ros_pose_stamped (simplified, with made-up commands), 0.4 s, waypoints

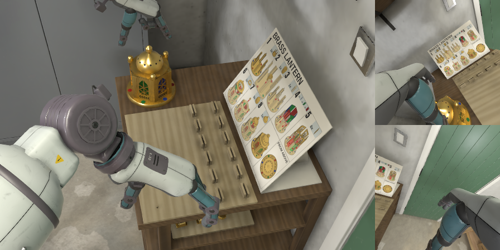R 491 -488 429, 0 -1 -100, 90 -44 0, 119, tips 21 -14 152, 30 130 154, 6 130 155. L 624 173 274, 3 3 -100, -99 11 -3, 85, tips 21 13 152, 22 -128 153, 9 -55 93. Base. Camera 382 -878 1109, 22 62 -75, 95 -32 2
right_pose: {position: {x: 0.4913, y: -0.4878, z: 0.4286}, orientation: {x: 0.849, y: 0.528, z: -0.004, w: 0.003}}
right_gripper: {position: 0.1190}
right_thumb: {thumb_x: 0.0213, thumb_y: -0.0136, thumb_z: 0.1519}
right_index: {index_x: 0.0299, index_y: 0.1296, index_z: 0.1536}
right_middle: {middle_x: 0.0058, middle_y: 0.1303, middle_z: 0.1545}
left_pose: {position: {x: 0.6238, y: 0.1728, z: 0.2744}, orientation: {x: -0.666, y: 0.746, z: 0.000, w: 0.023}}
left_gripper: {position: 0.0845}
left_thumb: {thumb_x: 0.0210, thumb_y: 0.0135, thumb_z: 0.1519}
left_index: {index_x: 0.0219, index_y: -0.1283, index_z: 0.1532}
left_middle: {middle_x: 0.0085, middle_y: -0.0545, middle_z: 0.0931}
base: {forward: 0.0000, left: 0.0000, turn_left: 0.000}

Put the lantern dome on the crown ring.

right_pose: {position: {x: 0.4915, y: -0.4879, z: 0.4283}, orientation: {x: 0.849, y: 0.528, z: -0.004, w: 0.002}}
right_thumb: {thumb_x: 0.0212, thumb_y: -0.0135, thumb_z: 0.1519}
right_middle: {middle_x: 0.0057, middle_y: 0.1302, middle_z: 0.1545}
left_pose: {position: {x: 0.5958, y: 0.1010, z: 0.2874}, orientation: {x: -0.666, y: 0.746, z: 0.001, w: 0.023}}
left_gripper: {position: 0.0843}
left_thumb: {thumb_x: 0.0211, thumb_y: 0.0134, thumb_z: 0.1523}
left_index: {index_x: 0.0220, index_y: -0.1294, index_z: 0.1525}
left_middle: {middle_x: 0.0085, middle_y: -0.0546, middle_z: 0.0932}
base: {forward: 0.0000, left: -0.0001, turn_left: 0.000}
